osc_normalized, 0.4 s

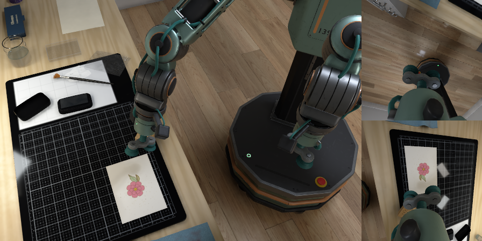R 634 -376 89, 37 -9 -93, 78 -52 35, 40. L 563 -48 187, 0 -2 -100, -62 -79 1, 40. Camera 992 -118 784, -55 -24 -80, -40 91 0

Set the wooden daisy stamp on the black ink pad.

[-0.389, -0.221, 0.014, -0.064, -0.053, -0.008, -1.00, 0.000, 0.000, 0.000, 0.000, 0.000, 0.000, -1.00]
